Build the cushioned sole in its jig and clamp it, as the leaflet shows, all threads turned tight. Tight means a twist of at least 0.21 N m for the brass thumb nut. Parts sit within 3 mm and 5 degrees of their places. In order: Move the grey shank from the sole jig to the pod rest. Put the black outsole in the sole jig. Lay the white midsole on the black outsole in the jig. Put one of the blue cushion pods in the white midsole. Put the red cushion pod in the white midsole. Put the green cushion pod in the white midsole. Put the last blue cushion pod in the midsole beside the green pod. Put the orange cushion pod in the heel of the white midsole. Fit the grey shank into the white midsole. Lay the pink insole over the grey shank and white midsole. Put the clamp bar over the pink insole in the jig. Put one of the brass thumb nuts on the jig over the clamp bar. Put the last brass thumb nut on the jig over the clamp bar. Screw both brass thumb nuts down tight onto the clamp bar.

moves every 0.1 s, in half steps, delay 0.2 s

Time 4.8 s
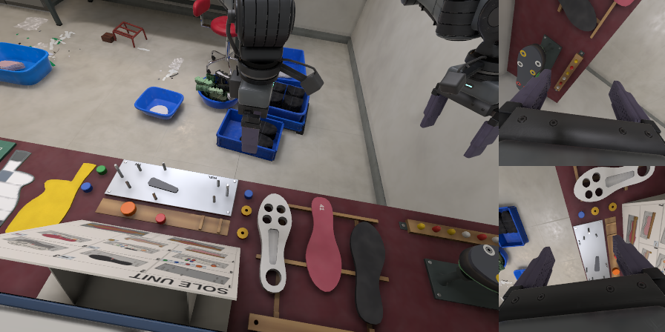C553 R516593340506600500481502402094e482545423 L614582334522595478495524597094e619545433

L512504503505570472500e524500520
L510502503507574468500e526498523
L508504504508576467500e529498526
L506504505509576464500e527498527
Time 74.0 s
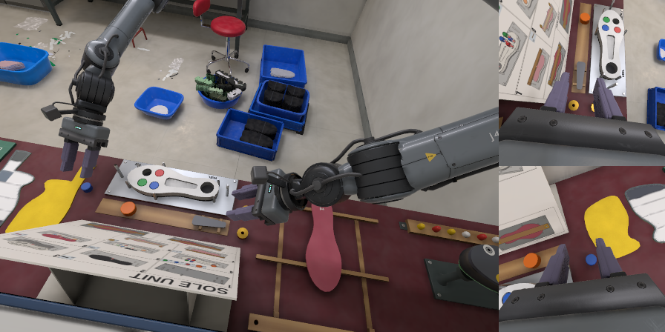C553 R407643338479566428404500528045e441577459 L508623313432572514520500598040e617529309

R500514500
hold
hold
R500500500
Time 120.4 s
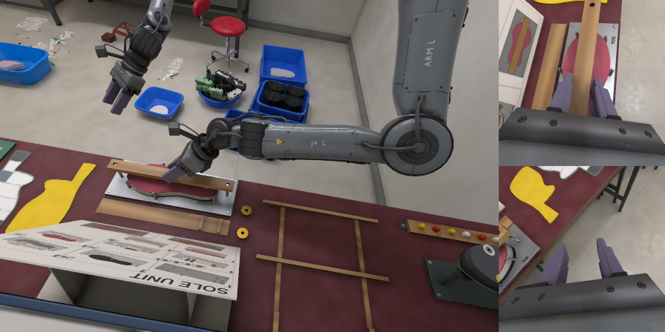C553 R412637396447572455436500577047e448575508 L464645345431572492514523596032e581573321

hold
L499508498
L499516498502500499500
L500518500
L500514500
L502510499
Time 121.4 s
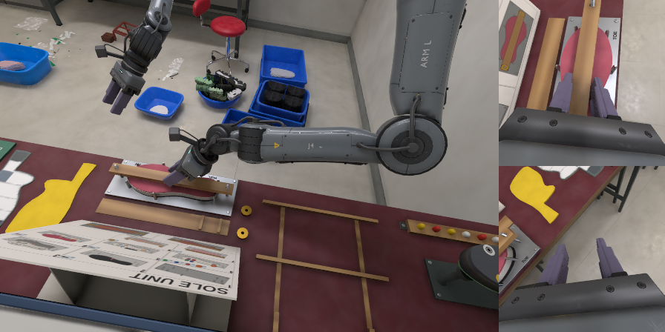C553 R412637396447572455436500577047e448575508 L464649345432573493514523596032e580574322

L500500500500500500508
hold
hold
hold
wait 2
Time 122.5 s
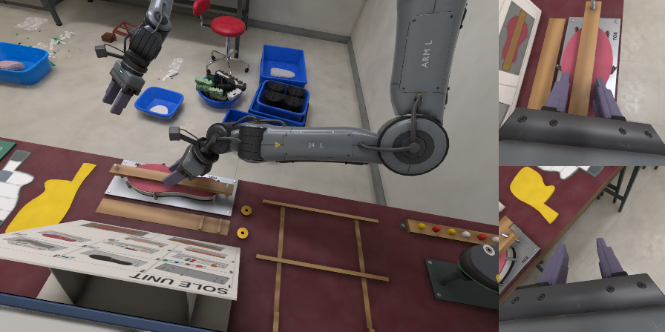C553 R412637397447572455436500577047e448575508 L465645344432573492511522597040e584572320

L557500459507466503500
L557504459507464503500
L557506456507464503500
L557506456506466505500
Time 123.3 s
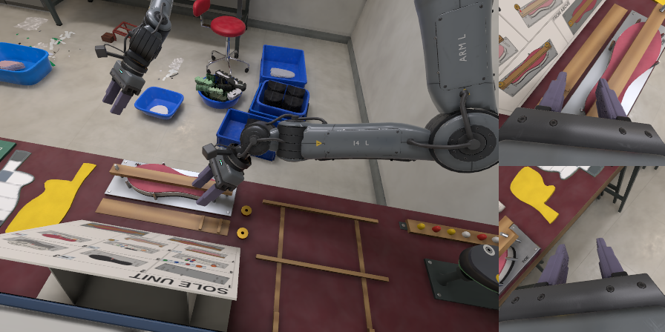C553 R413637396447572455436500577047e448575508 L489643326440573467463511592049e602567320

L560506457505466506500
L560506457503464508500
L560506460503464508500
L558508461503466505500
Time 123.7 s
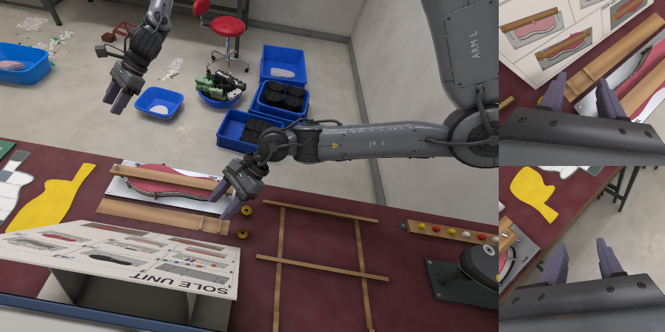C553 R413637396447572455436500577047e448575508 L502644317447572455439505579049e609564322

L544516469502474503500
L529524479500482503500
L516520491
L505510497500496500500
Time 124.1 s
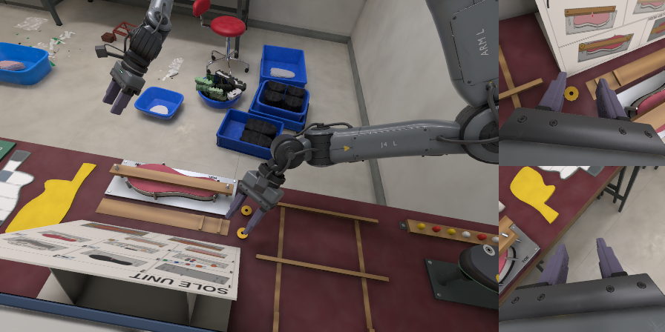C553 R412637396447572455436500577047e448575508 L514648309456571445422500562049e612564323

L502504496
hold
hold
L500524500
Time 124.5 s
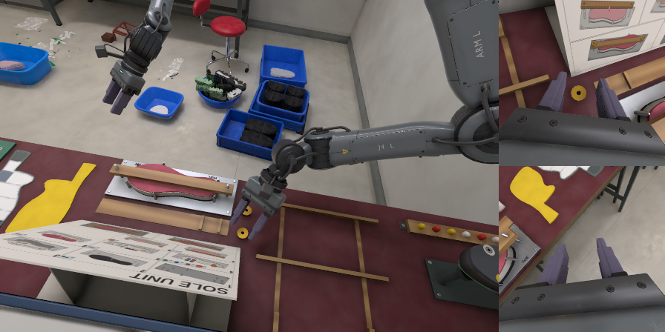C553 R412637396447572455436500577047e448575508 L515649308457571444421500561049e611564324

L498548501501502502500
L500550503
L501536502500500500500
L500520500
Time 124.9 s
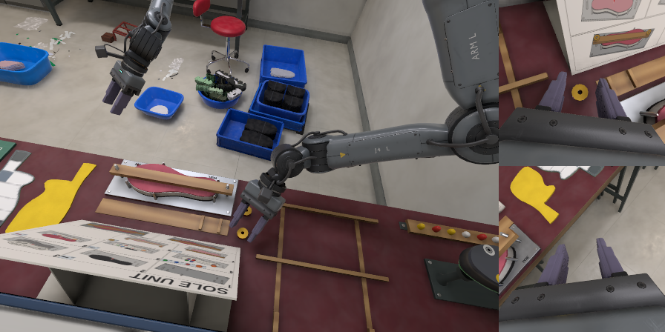C553 R412637396447572455436500577047e448575508 L515656309456571444421500561049e610568326

L500506500
hold
L500500500500500500460
L500500500500500500460
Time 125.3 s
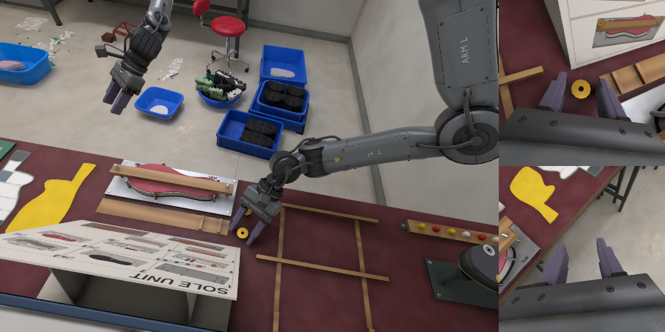C553 R412637396447572455436500577047e448575508 L515659309456571444421500561049e609569327

L500500500500500500460
hold
hold
L500500500500500500462
hold
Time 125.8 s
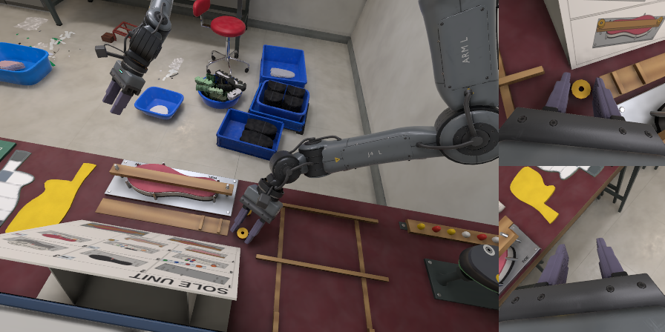C553 R412637396447572455436500577047e448575508 L515659309456571444421500561029e609569327

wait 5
L491468504500502500500
L478438511500506500500
L452438519500512500500
L425454532500520500500
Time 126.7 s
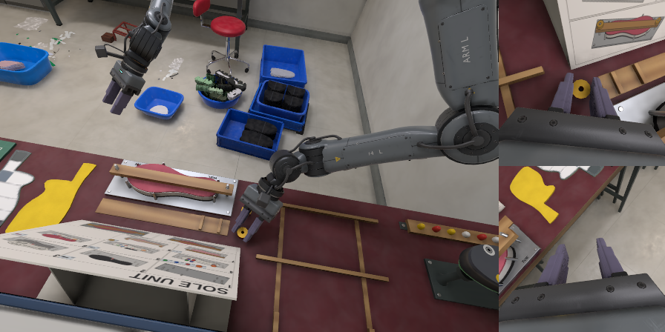C553 R412637397447572455436500577047e448575508 L513655310456571445422500562029e610567325

L409470541500524500500
L404482542500524500500
L404486542500526500500
L405486543501526502500
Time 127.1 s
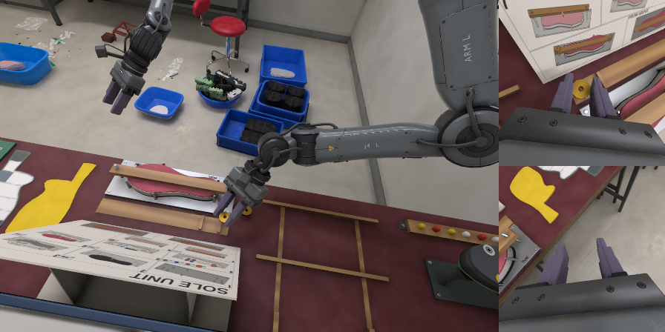C553 R412637396447572455436500577047e448575508 L497646317448571452432500573029e602570324

L405488543501526502500
L405488543500526500500
L405486543500524500500
L407486545500524500500
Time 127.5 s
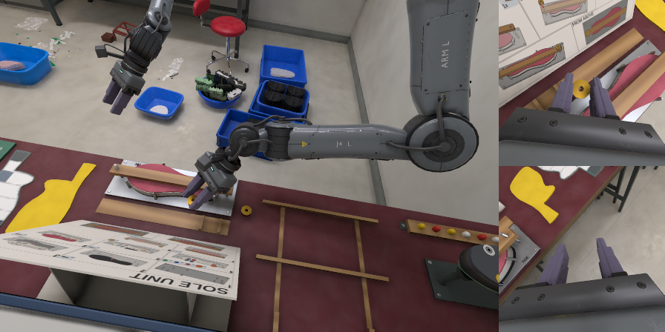C553 R412637396447572455436500577047e448575508 L473643327439571464450500587029e590576325

L407488545500526500500
L407488545500526500500
L405486543500526500500
L407486542502526499500
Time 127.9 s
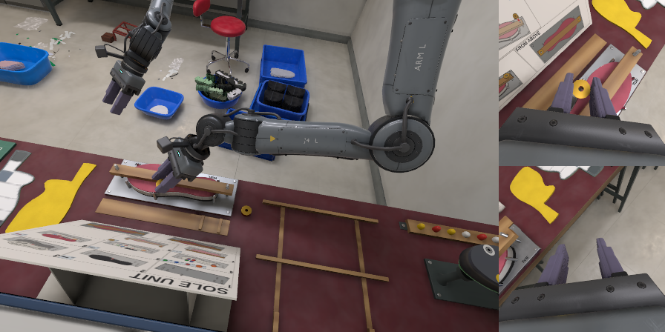C553 R412637396447572455436500577047e448575508 L455640336434570475465500594029e574579327

L408486544502526499500
L413488543501524502500
L435500532501518502500
L460510519500512500500
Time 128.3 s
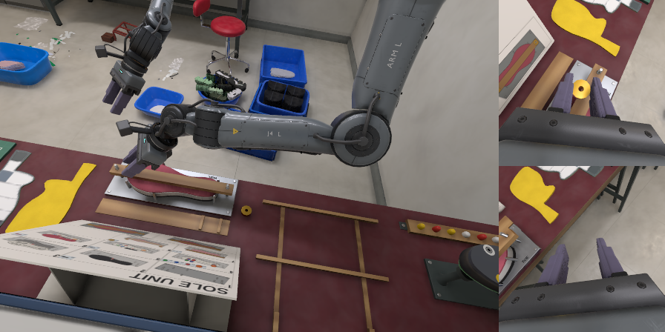C553 R412637396447572455436500577047e448575508 L434638346430571489484500599029e556580330

L480512510
L489508505500504500500
L495504503
L496502501
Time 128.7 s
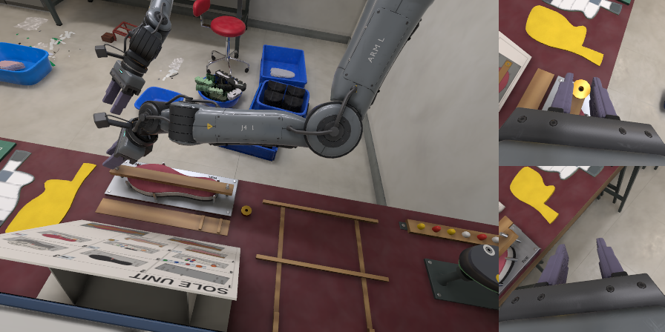C553 R412637396447572455436500577047e448575508 L426639350429571494492500600029e549579333

hold
hold
hold
L502510499
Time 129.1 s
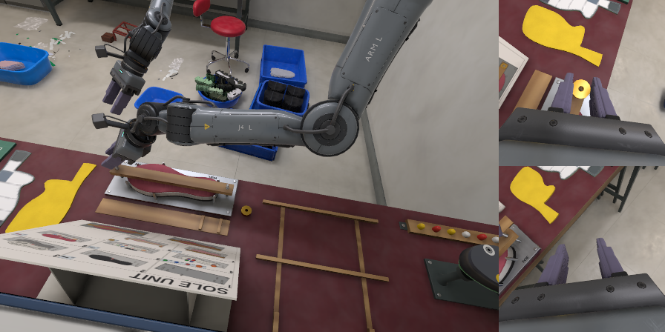C553 R412637396447572455436500577047e448575508 L425640350429571495493500600029e549579333

L500522500
L500524500
L500516500
L500508500
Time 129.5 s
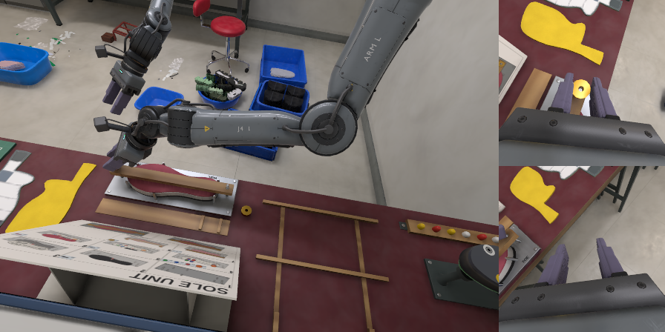C553 R412637396447572455436500577047e448575508 L425643350429571495493500600029e548579334

hold
hold
hold
hold
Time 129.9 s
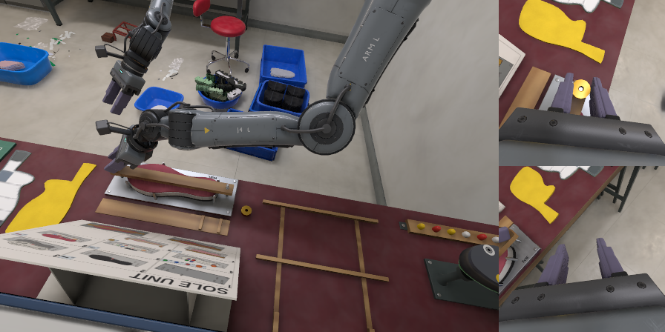C553 R413637396447572455436500577047e448575508 L425645350430571495493500600029e548580334

hold
hold
hold
L499498498500500500511
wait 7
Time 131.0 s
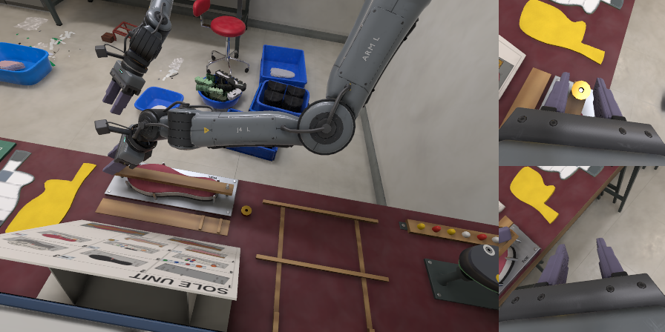C553 R412637396447572455436500577047e448575508 L425644350429571495493500600040e548579334

hold
hold
L501502502
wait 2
L500500500
hold
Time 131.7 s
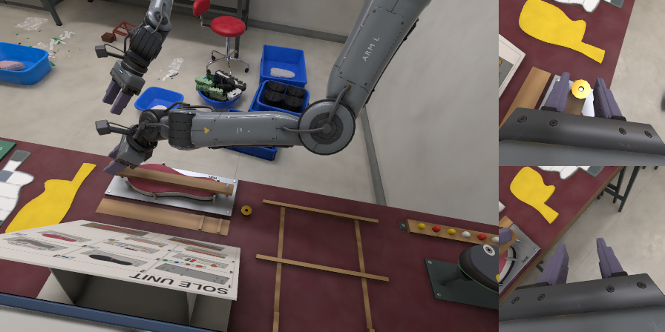C553 R412637396447572455436500577047e448575508 L425645350429571495493500600040e548580334

L503496500
L516472501500498500500e521502495
L534450503e540502484
L563460506500498500500
L591482506499496498508
L602498508500494497500
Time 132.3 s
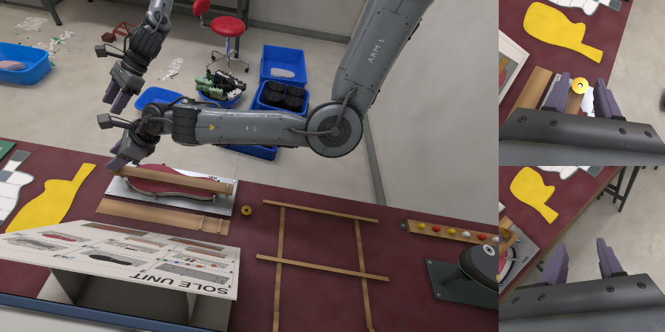C553 R412637396447572455436500577047e448575508 L432637350429571494491500600040e557580331

L601504504502492499500
L600504495500488500500
L601504487499486498500
L602506478500482497500
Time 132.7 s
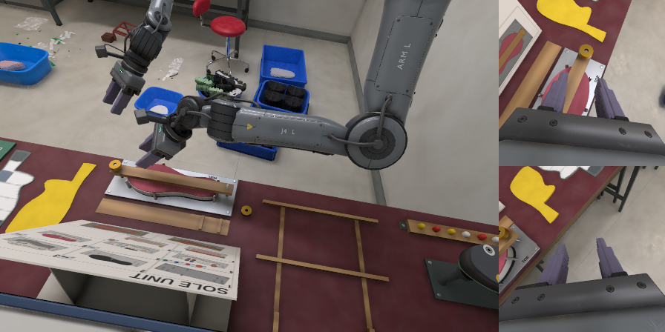C553 R412637396447572455436500577047e448575508 L455637351431571489485500599048e576578326

L599504470502480496500
L598504464502478496500e577474494
L597504460500476497500
L596506456499472496500
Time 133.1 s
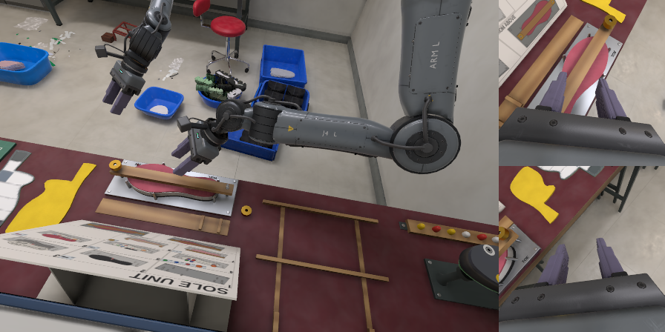C553 R412637396447572455436500576047e448575508 L477638345435573480470499595048e594573323

L594506452501472494500
L594504452502472496500
L595506451502470496500
L591518455502472496500
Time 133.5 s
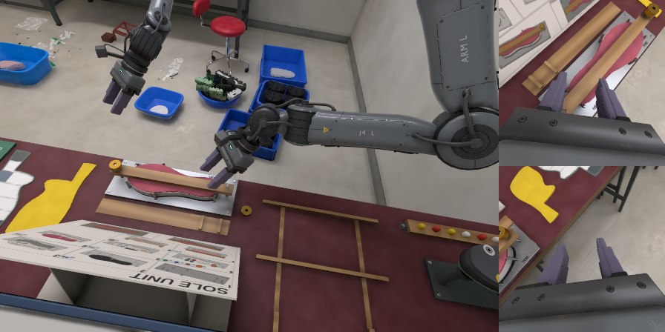C553 R412637396447572455436500577047e448575508 L496638336442575470453500589048e608564321

L581530459502476496500
L553542472500484497500
L525546487500492500500
L506534498500496500500
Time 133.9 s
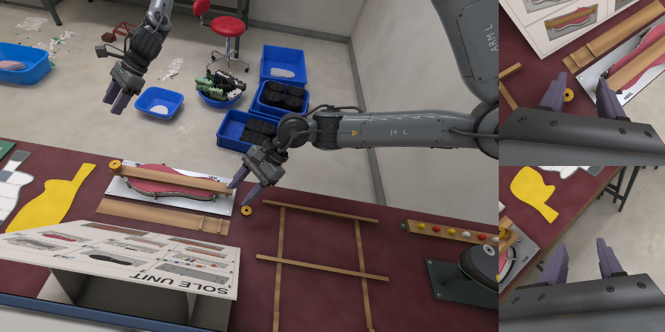C553 R413637396447572455436500577047e448575508 L515643327451578460437500578048e615558321

L502516499
hold
hold
hold
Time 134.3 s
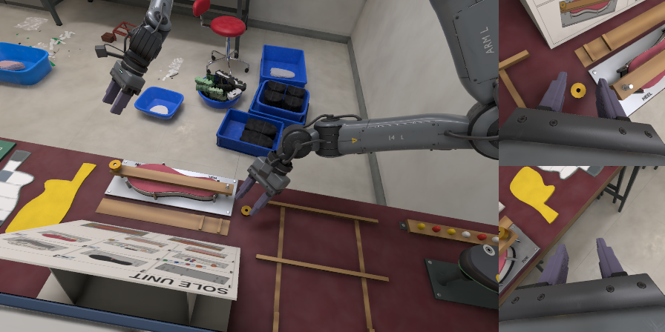C553 R412637396447572455436500577047e448575508 L517649326452578459435500576048e615561323

hold
L500500500
L500504500
L500526500
L500548500
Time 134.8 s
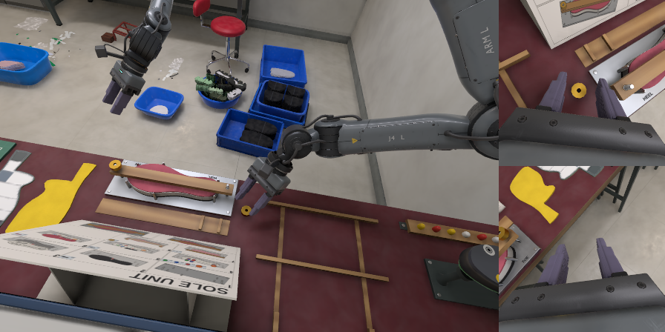C553 R412637396447572455436500577047e448575508 L517649326452578459435500576048e615561323

L498548501
L500536500
L500518500
hold
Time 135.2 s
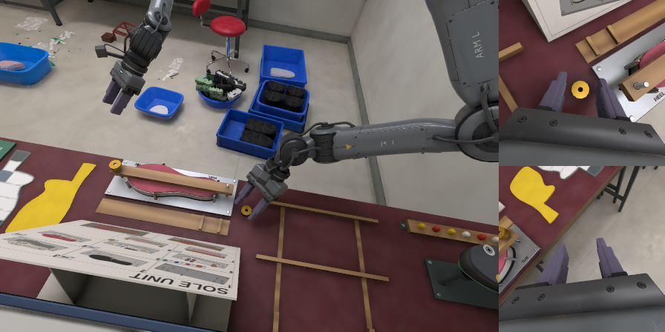C553 R412637396447572455436500577047e448575508 L517659326452578459435500576048e612566326

hold
L500500500500500500460
L500500500500500500460
L500500500500500500460
L500500500500500500460
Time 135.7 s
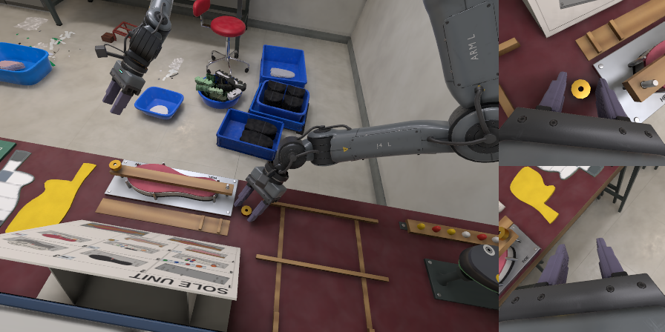C553 R412637396447572455436500577047e448575508 L517660326452578459435500576048e612566326

L500500500500500500469
hold
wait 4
L498470501
L496438505500502500500
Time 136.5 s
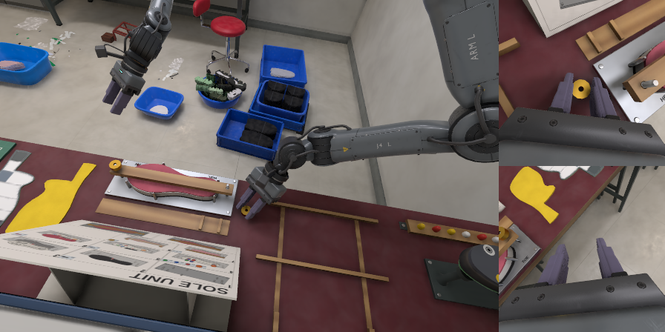C553 R412637396447572455436500577047e448575508 L517660326452578459435500576029e612566326

L487422509500506500500
L472420520500512500500
L452434537500518500500
L443454548500522500500
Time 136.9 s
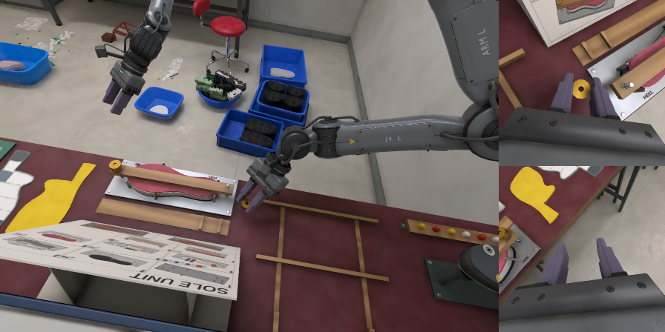C553 R413637396447572455436500577047e448575508 L515646327451578461438500578029e614560322

L452482542500520500500
L470504527500514500500
L483508514501508502500
L491506509501504502500
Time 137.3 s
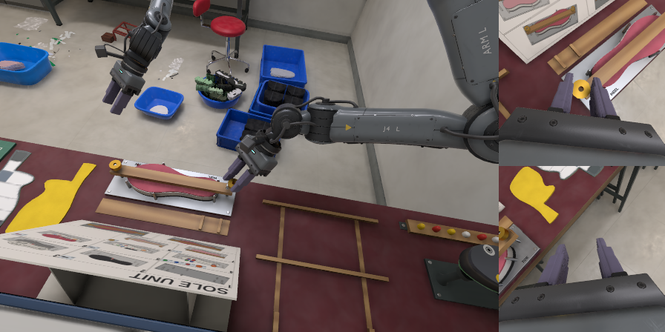C553 R412637397447572455436500577047e448575508 L504639336446578468450501586029e610563322

L494504505500502500500
hold
hold
hold
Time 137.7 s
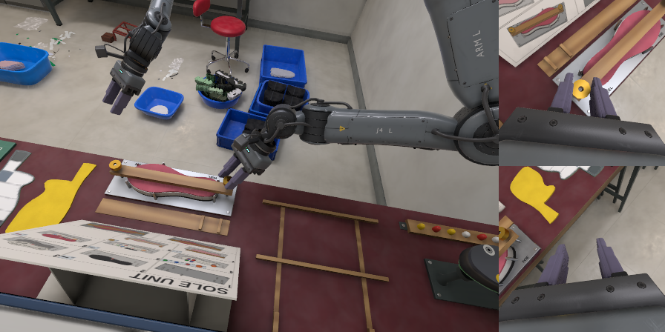C553 R412637396447572455436500577047e448575508 L502640338445578470452500588029e609564322

L500512500
L500524500500502500500
L500524500
L500516500
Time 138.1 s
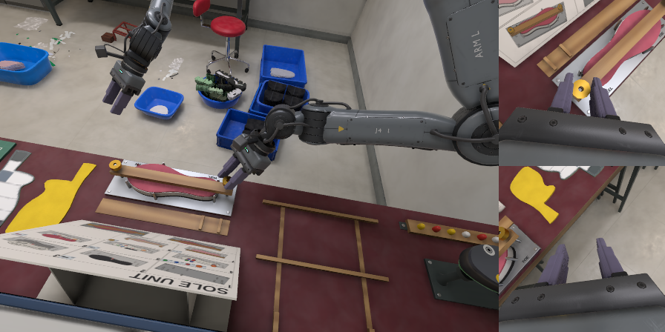C553 R412637396447572455436500577047e448575508 L502642338445578470452500588029e609565323

L500508500
hold
hold
hold
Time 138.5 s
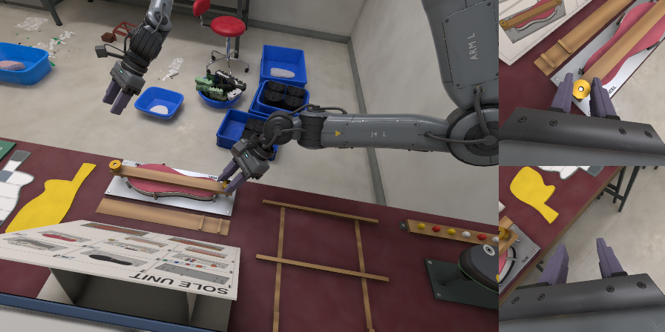C553 R412637396447572455436500577047e448575508 L502645338444578470453500588029e609566323

hold
hold
L500498500
hold
hold
L500498500500500500511
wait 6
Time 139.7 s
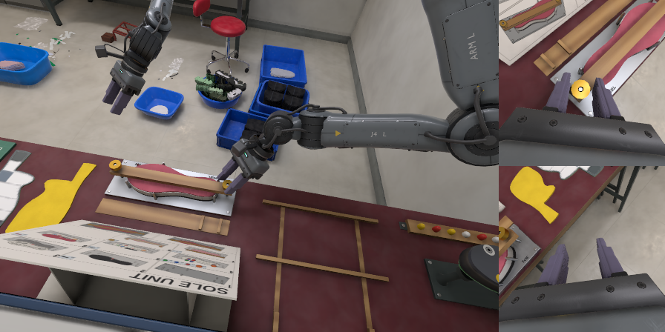C553 R412637396447572455436500577047e448575508 L502645338444578470453500588040e609566323

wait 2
R491500470507494493493 L500472500504500495500
R481502442512486486500 L500446503508500487500
R478500432512484486500 L498458497510500483500
R484500443513486488500 L498484501510500480500
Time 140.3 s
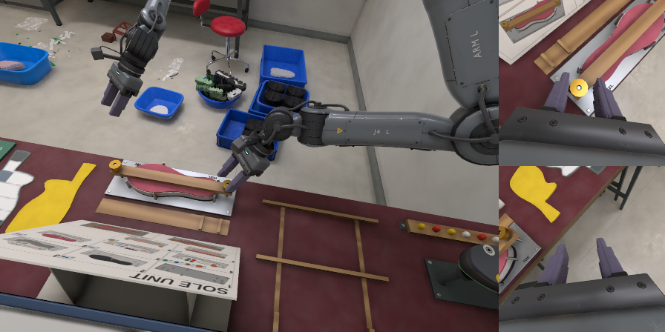C553 R410637388454577456431500572047e447577502 L502638338449582473453500588040e609563321

R485502449515486487500 L503498505512500479500
R484502447515486487500 L504500502512500479500e458526500
R486500443515484487500 L503502498511500477500e442528498
R490500441515484487500 L503504498511500475500
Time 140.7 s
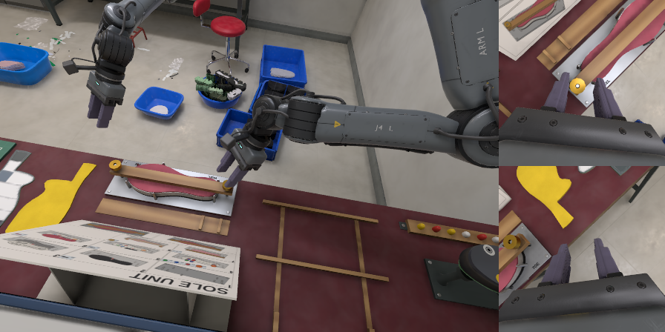C553 R406638376467586461423500564040e446582485 L503637339462590480453500588040e603565320

R492500437519482486500e490490384 L504504502516500471500
R495500435521480485500e488478373 L503502505518500470500e399500472
R504500438521480485500e488466383 L502502503515500470500e394452438
R509500447521482488500 L503502498513500471500e403430437
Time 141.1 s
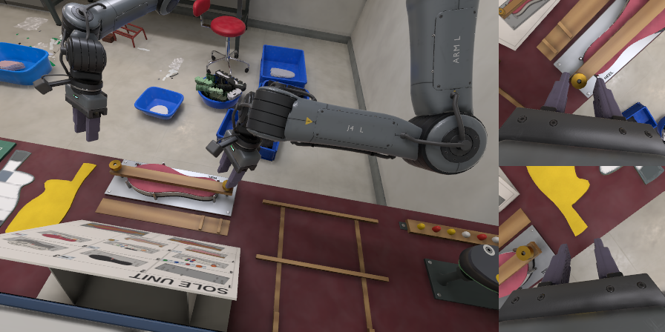C553 R405638362482594470415500553040e444580460 L503637339481598491453499588040e586569318

R522500455522482489500 L507510500513498473500e427442456
R539500462525480490500 L506520501510498480500e448468479
R562500470525478490500 L503520500508500487500e469484491
R582500481525480490500 L503512500e482490496
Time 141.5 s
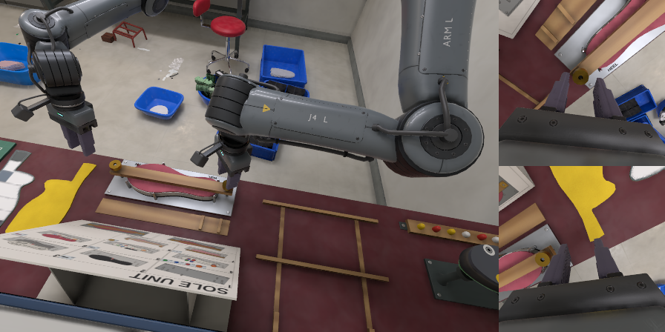C553 R410638353492598482409500541040e443570438 L504640339497600498452500588040e570558308

R576508490523482491500 L503504500500500497500e492492496
R555520495516488496500
R530520498510494497500
R514512499
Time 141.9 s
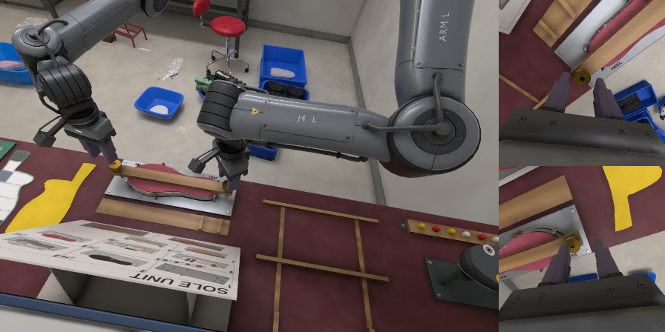C553 R425640350499600498404500529040e448564425 L505641339500600500452500588040e568556307

R506504498502498499500
hold
hold
hold
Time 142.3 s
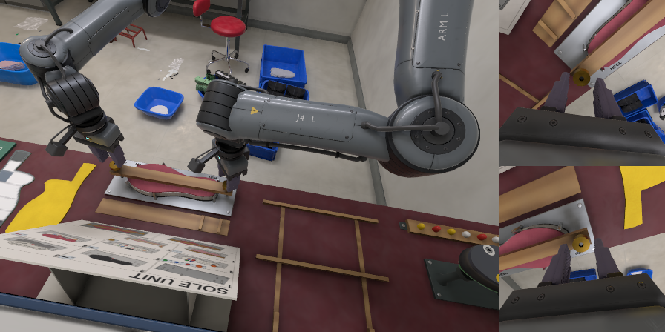C553 R427642350500600500404500527040e449563423 L504641339500600500453500588040e567557307

R497512500 L500514500e498496497
R499524498498500501500 L499528498501500502500e495492496
R500526500 L499528498e495492496
R500522500500494500500 L500522500500494500500e493494497
R500512500500464500500 L498512501500458500500e496496498
